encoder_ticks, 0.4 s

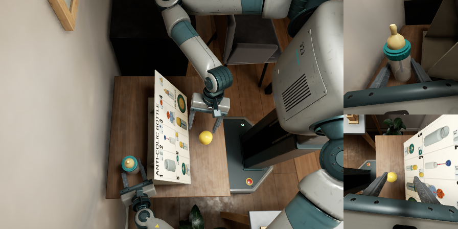R joints 74 18 -99 137 -122 79 40, 346 48 192, 5 30 -95, 99 -16 0, 86. L joints 41 47 -69 80 -52 34 -85, 636 175 56, 30 -82 -50, -94 -34 0, 61. Torso joints 844. Base. Camera 501 321 1068, -4 -35 -94, -100 1 4
2890,2249,925,3606,660,2941,2507,86,2509,2579,1261,2964,1457,2433,1083,61,844,0,0,2048

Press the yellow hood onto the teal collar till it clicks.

2746,2281,816,3594,425,2897,2509,86,2508,2579,1262,2963,1458,2433,1082,55,843,0,0,2048
